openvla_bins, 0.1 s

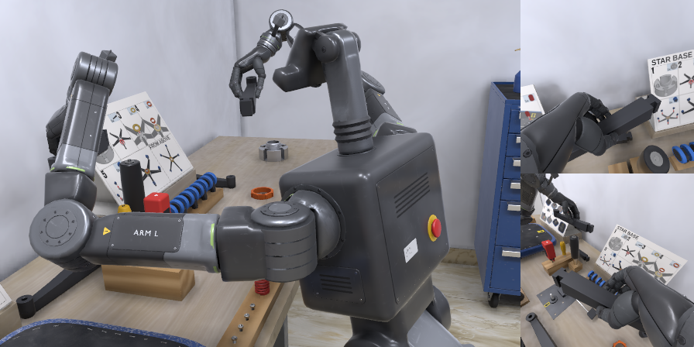R -30 -219 1364, 7 100 -7, -100 6 -6, 27, tips 17 27 124, 21 70 125, 4 68 125, -12 66 121, -28 65 109. L -380 -54 1060, 11 70 71, 99 1 -17, 27, tips 17 -27 124, 20 -70 126, 4 -68 125, -12 -65 122, -28 -64 109. Base. Camera 591, -4 -95 -32

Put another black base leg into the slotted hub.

128 126 128 128 127 128 32 128 128 128 128 128 128 128 128 128 128 128 128 128 128 128 142 118 128 126 123 126 31 128 128 128 128 128 128 128 128 128 128 128 128 128 128 128 128 128 128
